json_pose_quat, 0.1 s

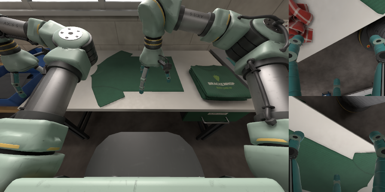R 452 -29 1011, 0 0 -100, 0 100 0, 142, tips 0 -82 147, 71 41 147, -71 41 147. L 444 469 995, 0 0 -100, 0 -100 0, 142, tips 0 82 147, 71 -41 147, -71 -41 147. Base. Head 0 49. Camera 105 0 1297, 66 0 -75, 0 -100 0
{"right": {"position": [0.452, -0.029, 1.011], "rotation": [0.002, -0.002, -1.000, 0.000], "gripper": 0.142, "thumb": [0.000, -0.082, 0.147], "index": [0.071, 0.041, 0.147], "middle": [-0.071, 0.041, 0.147]}, "left": {"position": [0.444, 0.469, 0.995], "rotation": [0.000, -1.000, 0.001, 0.001], "gripper": 0.142, "thumb": [0.000, 0.082, 0.147], "index": [0.071, -0.041, 0.147], "middle": [-0.071, -0.041, 0.147]}, "base": [0.000, 0.000, 0.000], "head": [0.000, 0.850]}

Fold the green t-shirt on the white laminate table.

{"right": {"position": [0.453, -0.031, 1.010], "rotation": [0.002, 0.005, -1.000, 0.000], "thumb": [0.000, -0.077, 0.147], "index": [0.066, 0.039, 0.147], "middle": [-0.066, 0.039, 0.147]}, "left": {"position": [0.443, 0.469, 0.995], "rotation": [-0.001, -1.000, 0.001, 0.001], "thumb": [0.000, 0.077, 0.147], "index": [0.067, -0.039, 0.147], "middle": [-0.067, -0.038, 0.147]}}
